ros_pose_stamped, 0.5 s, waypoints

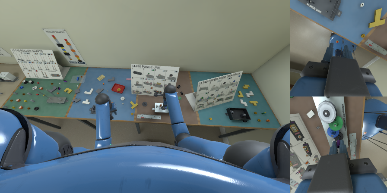R 482 -142 922, 0 0 -100, -100 1 0, 12. L 375 265 960, 0 0 -100, 30 -95 0, 33. Base. Camera 96 3 1726, 50 2 -87, 5 -100 0
right_pose: {position: {x: 0.4824, y: -0.1425, z: 0.9224}, orientation: {x: 0.704, y: -0.710, z: -0.001, w: 0.001}}
right_gripper: {position: 0.0117}
left_pose: {position: {x: 0.3752, y: 0.2648, z: 0.9597}, orientation: {x: -0.989, y: -0.151, z: -0.001, w: 0.000}}
left_gripper: {position: 0.0335}
base: {forward: 0.0000, left: 0.0000, turn_left: 0.000}

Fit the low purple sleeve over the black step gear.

right_pose: {position: {x: 0.4827, y: -0.1424, z: 0.9088}, orientation: {x: 0.700, y: -0.714, z: 0.001, w: -0.001}}
right_gripper: {position: 0.0000}
left_pose: {position: {x: 0.3753, y: 0.2648, z: 0.9596}, orientation: {x: -0.989, y: -0.150, z: -0.001, w: 0.000}}
base: {forward: -0.0001, left: 0.0000, turn_left: 0.000}
